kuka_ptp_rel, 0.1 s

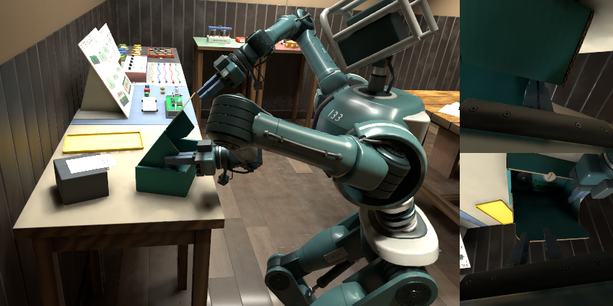R joints 142 40 -113 122 -93 57 62, 462 -84 1056, 68 25 -69, -39 92 -6, 28. L joints 109 15 -126 123 -163 98 132, 516 68 920, 99 8 -14, -9 99 -6, 2. Torso joints 260. Base. Camera 284 925 1360, 8 -90 -42, -99 -12 7

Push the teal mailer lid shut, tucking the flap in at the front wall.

R: PTP_REL {A1 -1.23, A2 -0.98, A3 1.60, A4 -3.83, A5 3.92, A6 0.22, A7 -7.88}
R: GRIP(47.7)
L: GRIP(0.2)
